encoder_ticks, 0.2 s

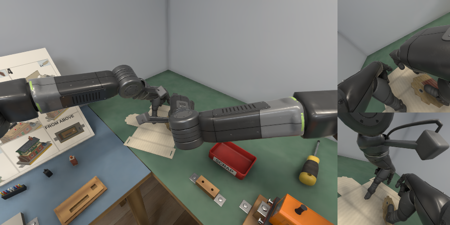R joints 112 17 -109 105 -152 74 -66, 600 28 44, 48 17 -86, 88 -6 47, 33, tips 15 14 109, 16 80 110, 6 44 74, -10 40 66, -21 39 60. L joints 110 31 -105 84 81 -41 37, 648 69 18, 5 -14 -99, -89 43 -11, 72, tips 15 13 123, 16 -104 124, 6 -44 74, -10 -40 67, -21 -39 60. Torso joints 180. Base. Head 4 30. Camera 169 7 411, 77 6 -64, 7 -100 -1
3319,2238,806,3248,315,2886,1296,33,15,14,109,16,80,110,6,44,74,-10,40,66,-21,39,60,3302,2398,854,2999,2969,1579,2464,72,15,13,123,16,-104,124,6,-44,74,-10,-40,67,-21,-39,60,180,0,0,2048,2094,2390

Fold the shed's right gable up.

3304,2229,799,3239,298,2887,1304,33,15,14,109,16,80,110,6,44,74,-10,40,66,-22,39,60,3301,2403,852,3009,2952,1587,2482,56,19,7,125,15,-105,124,6,-44,74,-10,-40,66,-21,-39,60,180,0,0,2048,2093,2389
